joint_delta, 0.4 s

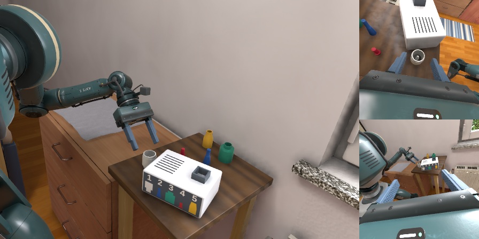R joints -4 41 32 122 -52 90 -46, 314 -248 1056, 12 98 -17, 99 -13 -5, 110. L joints -31 29 39 131 -102 78 -43, 324 334 863, 56 -48 -67, -65 -76 1, 63. Torso joints 359. Base. Camera 497 -346 1312, -10 88 -46, 98 17 11

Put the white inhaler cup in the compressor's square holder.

L526483413455438450476500 B500500500
